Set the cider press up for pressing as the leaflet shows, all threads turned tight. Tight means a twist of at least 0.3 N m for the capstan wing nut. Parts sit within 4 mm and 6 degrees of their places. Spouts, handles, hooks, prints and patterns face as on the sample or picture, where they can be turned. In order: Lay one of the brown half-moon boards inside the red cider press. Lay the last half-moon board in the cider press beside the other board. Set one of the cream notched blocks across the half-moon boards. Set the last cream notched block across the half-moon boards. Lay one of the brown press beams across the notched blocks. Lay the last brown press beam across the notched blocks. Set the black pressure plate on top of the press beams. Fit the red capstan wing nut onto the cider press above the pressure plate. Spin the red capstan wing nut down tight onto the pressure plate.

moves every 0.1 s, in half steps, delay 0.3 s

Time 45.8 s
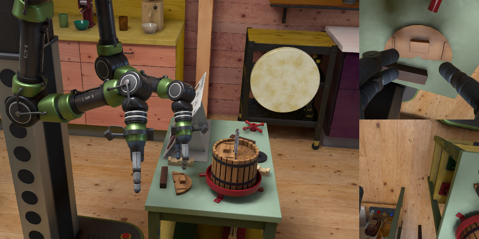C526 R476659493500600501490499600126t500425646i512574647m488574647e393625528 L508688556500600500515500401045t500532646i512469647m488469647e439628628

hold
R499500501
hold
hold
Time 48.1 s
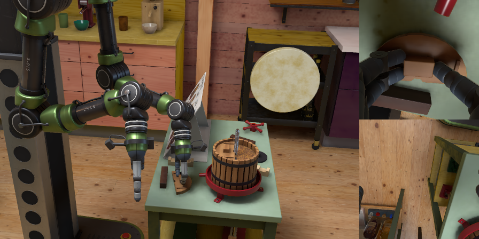C526 R476665493500600501490499600126t500425646i512574647m488574647e394634528 L508703556500600501514500401029t500523645i512477647m488477647e439637627

L507366504500506500500
L527362501500508500500
L547366498501510501500
L569376495501510501500
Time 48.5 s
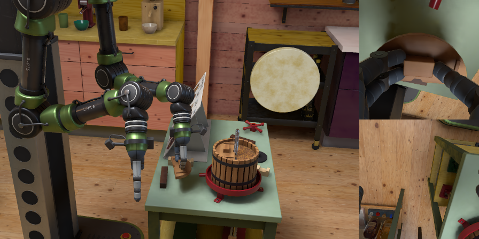C526 R476664493500600501490499600126t500425646i512574647m488574647e394634528 L507685556501600500512500401029t500523645i512477647m488477647e438637628

L585386494501510501500
L599398494500510500500
L609406492500510500500
L616418491500510500500
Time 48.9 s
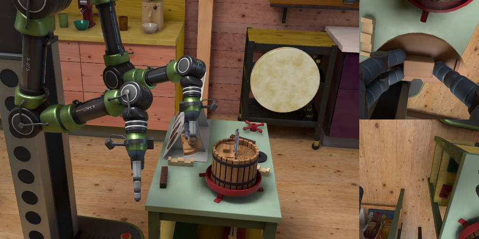C526 R476665493500600501490499600126t500425646i512574647m488574647e394634528 L516662556500600500507500400029t500523645i512477647m488477647e447635622

L623430489500510500500
L627452491500510500500
L626474489500510500500
L606510492499510499500
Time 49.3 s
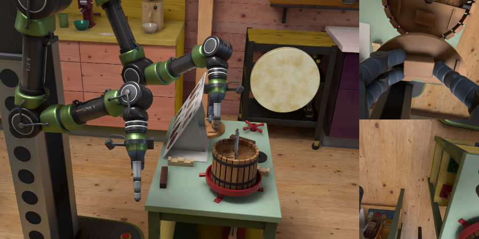C526 R476665493500600501490499600126t500425646i512574647m488574647e394634528 L536646554500600500501500400029t500523645i512477647m488477647e466629612

L581542492499510499500
L545574494499508499500
L518592496499508499500
L500584500500506497500
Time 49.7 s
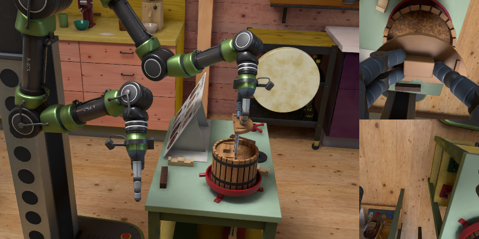C526 R476665493500600501490499600126t500425646i512574647m488574647e394634528 L558644552499600501494500400029t500523645i512477647m488477647e485617606

L493564501
L493534501
L494514500
hold
